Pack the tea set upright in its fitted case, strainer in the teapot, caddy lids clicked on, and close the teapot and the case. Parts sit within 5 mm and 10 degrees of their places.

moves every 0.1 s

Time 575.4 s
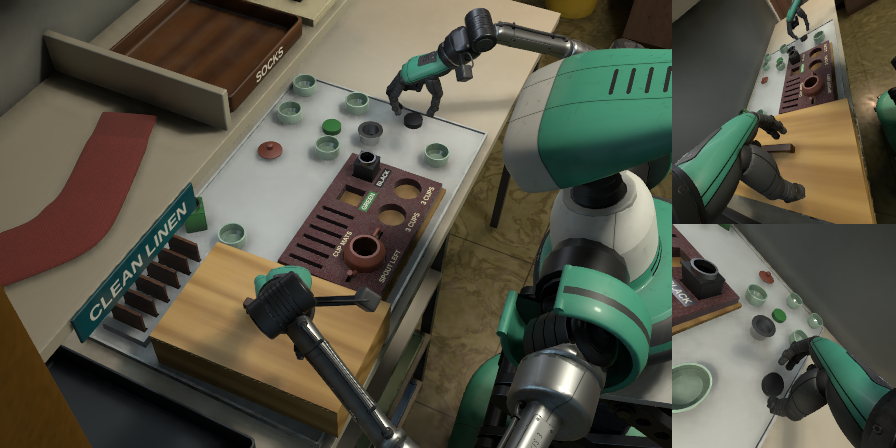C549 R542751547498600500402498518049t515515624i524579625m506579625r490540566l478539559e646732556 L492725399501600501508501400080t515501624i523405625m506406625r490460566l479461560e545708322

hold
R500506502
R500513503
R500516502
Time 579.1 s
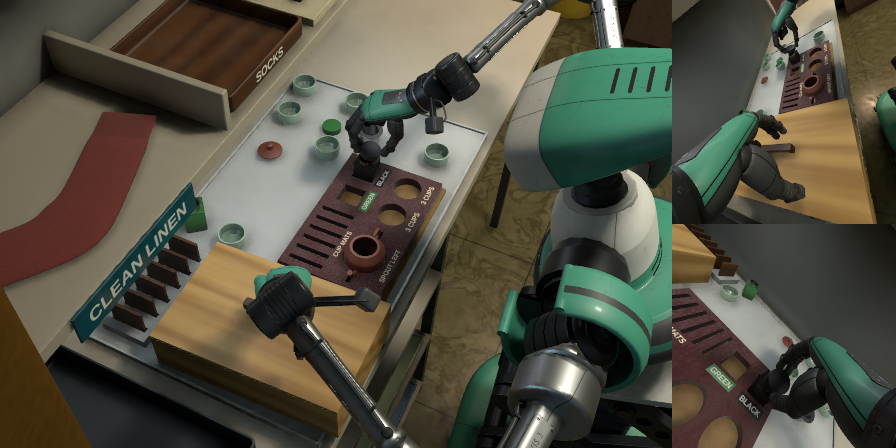C549 R519738503482598504403482518033t515520624i524569626m507568625r489542556l478542551e616673549 L492725399501600501508501400080t515501624i523405625m506406625r490460566l479461560e546707322

hold
R499503502497500501500
R499507503495499502500
R499508503495499501500
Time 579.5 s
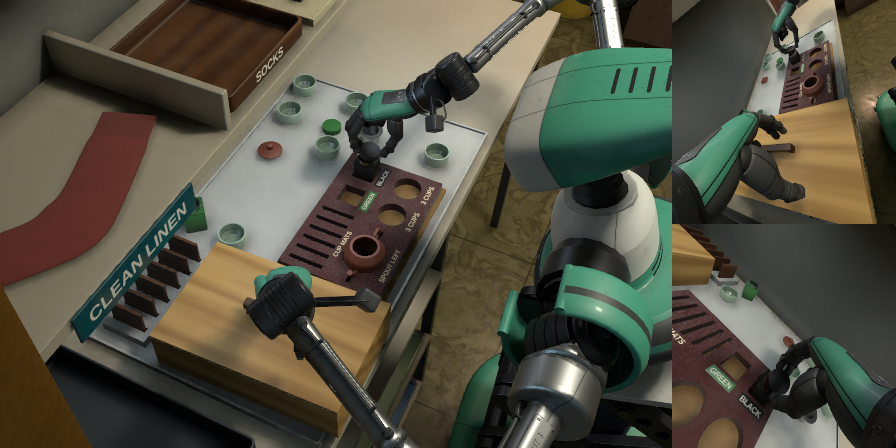C549 R519739503481598500403481518033t515520624i524569626m507568625r489542556l478542551e617676551 L492725399501600501508501400080t515501624i523405625m506406625r490460566l479461560e546707322

R499506502
R498503501
R497501500
R497501501500500496500
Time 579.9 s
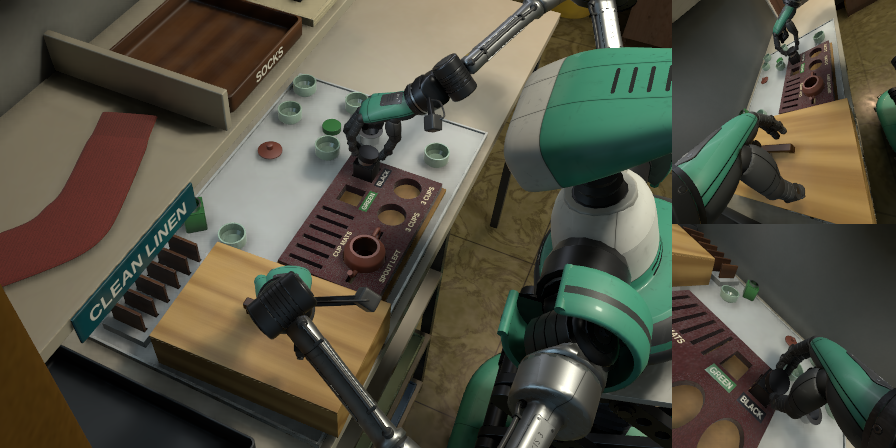C549 R518741504481598498403482518033t515520624i524569626m507568625r489542556l478542551e617677551 L492725399501600501508501400080t515501624i523405625m506406625r490460566l479461560e546707322

R498502500499500493500
R498503500498500490500
R498503500498500489500 L500500500
R499502500498500492500t502513498r500501499
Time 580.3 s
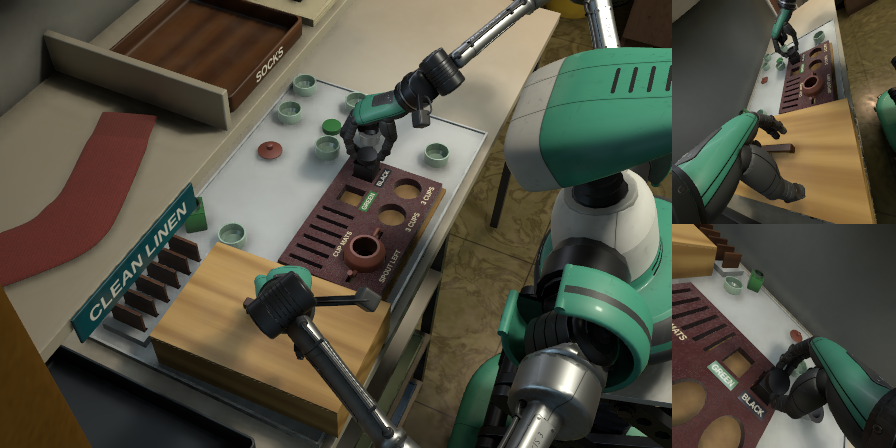C549 R517743504494600496402495518033t515520624i524569626m507568625r489542556l478542551e613674549 L492725399501600501508501400080t515501624i523405625m506406625r490460566l479461560e546707322

R500501499499500496500
hold
hold
hold
Rt501506499i499497499m500497499
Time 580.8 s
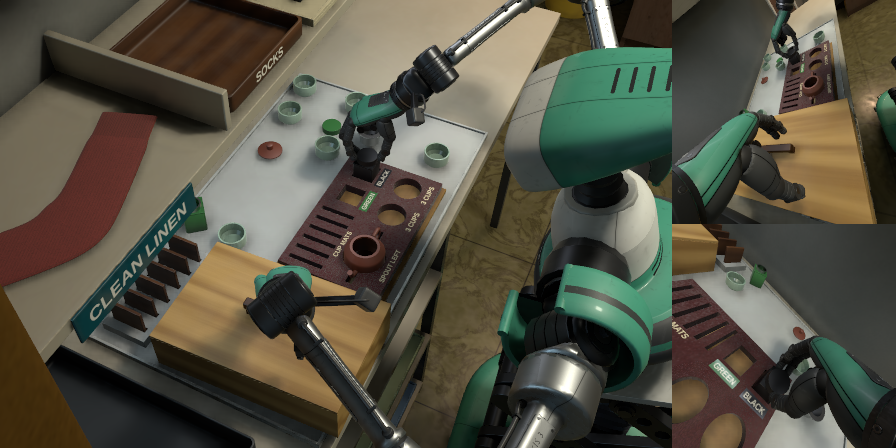C549 R517743504498600495402498518033t516520624i524569626m507568625r490543556l478542551e611673548 L492725399501600501508501400080t515501624i523405625m506406625r490460566l479461560e546707322

Rt499500500i500499500m500499500
Rt500499500i500501500m500501500
Rt500499500i500502500m500502500
Rt500498500i500503500m500503500
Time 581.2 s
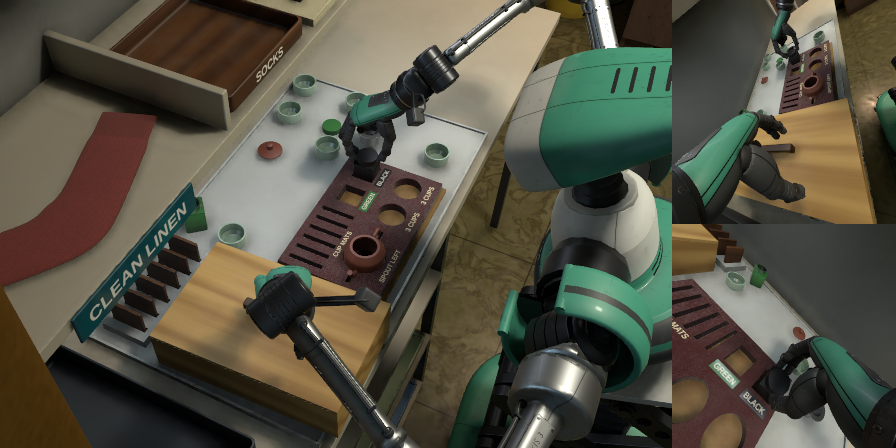C549 R517743504497600495402498518037t515518625i524571626m507570625r490543556l478542551e611673548 L492725399501600501508501400080t515501624i523405625m506406625r490460566l479461560e546707322

Rt500497500i500503500m500503500
R500500500t500496500i500506500m500507500r500499504l501498502
Rt500499500l501498503
Ri499503500r500498507l500498506
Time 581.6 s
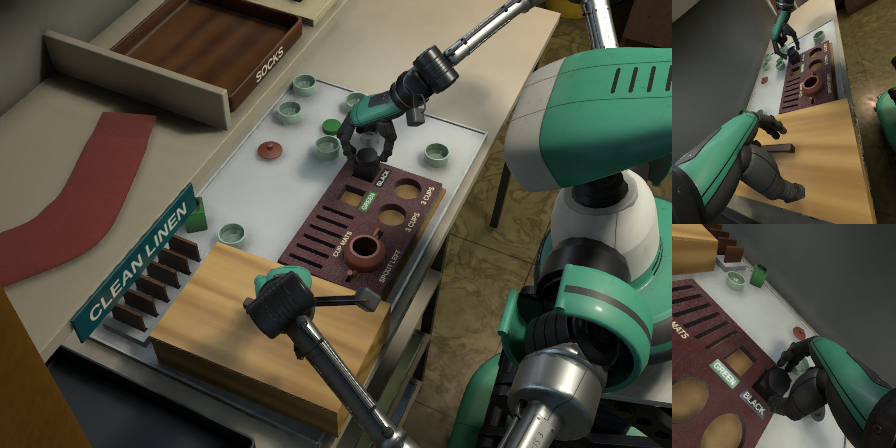C549 R517743504497600495402498518046t515515625i524576626m507576625r490542559l479540553e611673548 L492725399501600501508501400080t515501624i523405625m506406625r490460566l479461560e546707322

hold
R500497500r500501503
R500494500r500500502l501500502
R501491499501499499500r500500502
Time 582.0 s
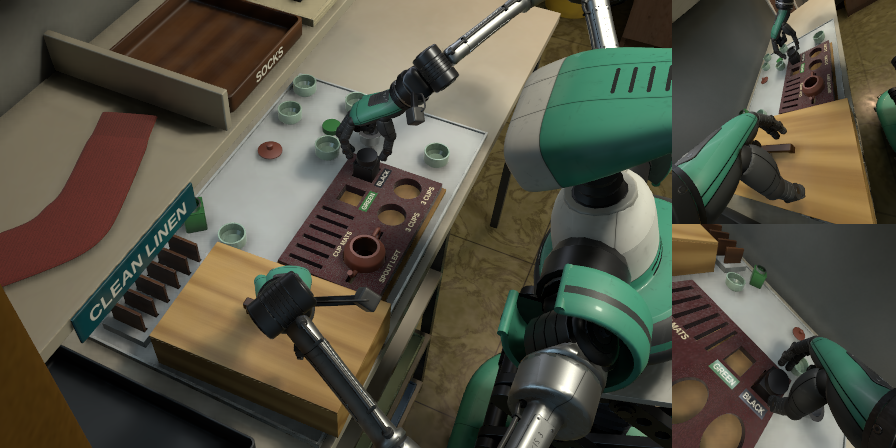C549 R517742504497600495402498518046t515516625i524577626m507577625r490541564l478539558e612673548 L492725399501600501508501400080t515501624i523405625m506406625r490460566l479461560e546707322

R501490498503499498500l501500502
R501492497504500498500
R500495498r500499501
hold
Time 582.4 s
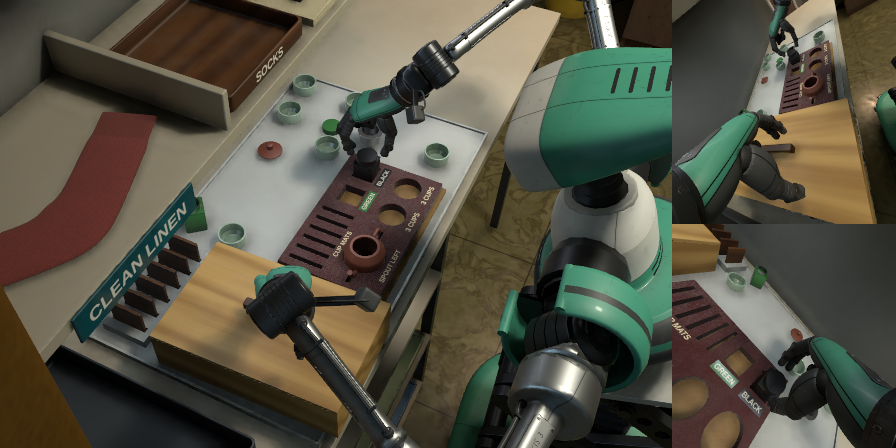C549 R518739503500600499402500518046t515516625i524577626m507577625r490541565l479539560e611670546 L492725399501600501508501400080t515501624i523405625m506406625r490460566l479461560e546707322

hold
R500500500
Rt500506500i500494500m500494500
Rt500512500i500488500m500489500
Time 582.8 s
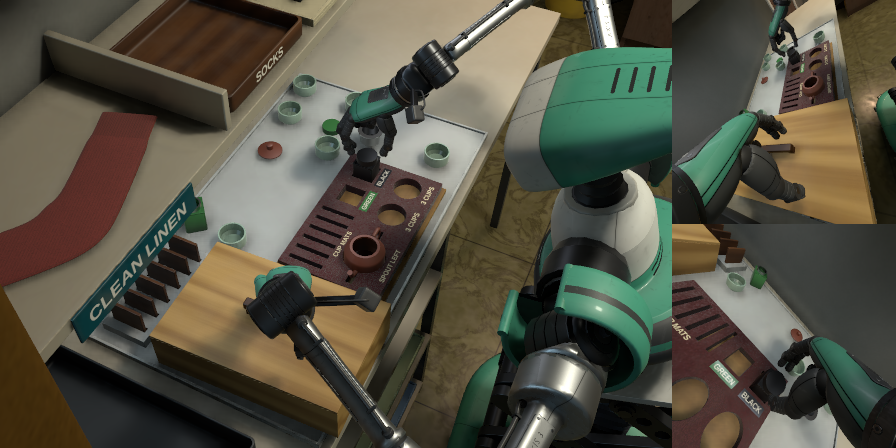C549 R517739503500600499402500518040t515519625i524574626m507574625r490540566l479539560e611670546 L492725399501600501508501400080t515501624i523405625m506406625r490460566l479461560e546707322

Rt500512500i500487500m500488500
Rt500511500i500488500m500488500
Rt500504500m500495500
Rt500504500m500495500
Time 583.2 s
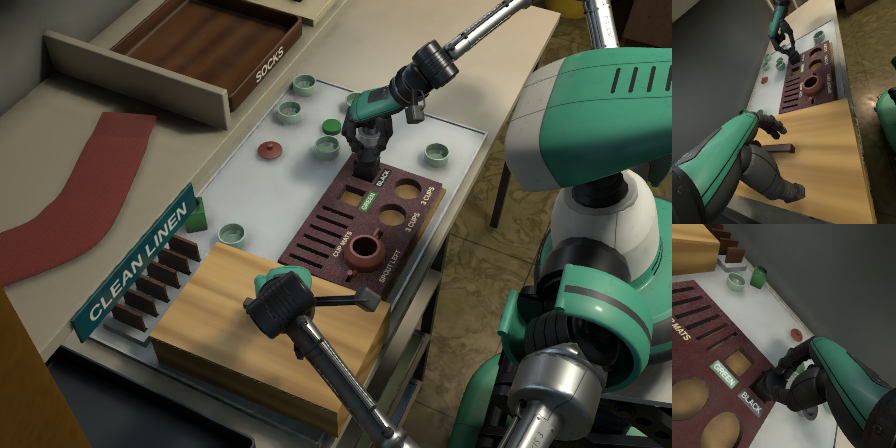C549 R517739503500600499402500518015t515530625i524560626m507562626r490540566l479539560e611670546 L492725399501600501508501400080t515501624i523405625m506406625r490460566l479461560e546707322

Rt500501499i500498499m500499499
Rt500506499i500497499m499496499r500500499l500500499
R500501500t499502500i500500499m500499500r500501500l500500499
R500504500t500502500i500499500m500499500r500501500
R500507500i500502500m500501500r500500501l500500501
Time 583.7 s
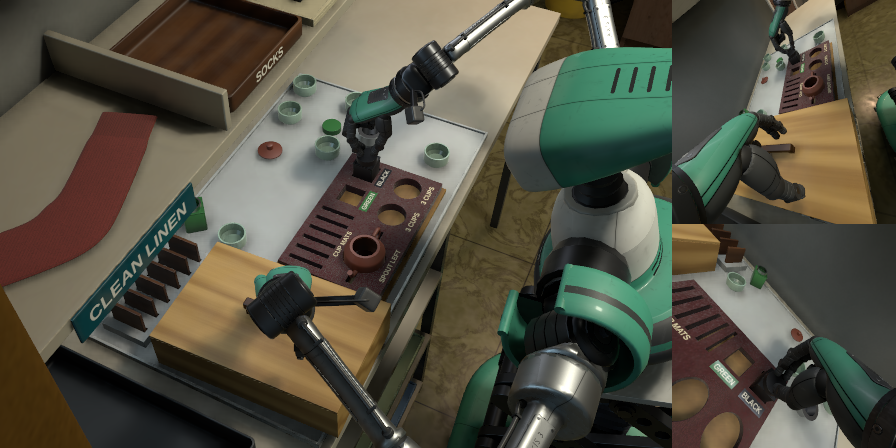C549 R517740503499600499402500518009t515534624i524558625m506559625r490541566l479539559e611671546 L492725399501600501508501400080t515501624i523405625m506406625r490460566l479461560e546707322

R500508500
R501509500
R501511501
R500513501500500500500t501504499i500499500m500498500r500500498l501500499
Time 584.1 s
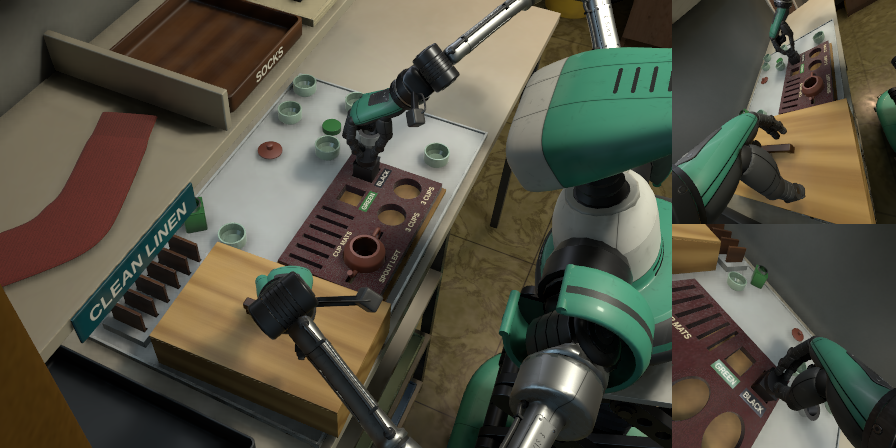C549 R518740503499600499402499518009t515535624i524559625m506559625r490540566l478539560e610671546 L492725399501600501508501400080t515501624i523405625m506406625r490460566l479461560e546707322

R500514501t501507498i499497499m500497499r500500497l501500497
Rt501508498m500497499r500500497
Rr500500497l501500497
R499511502r500500497
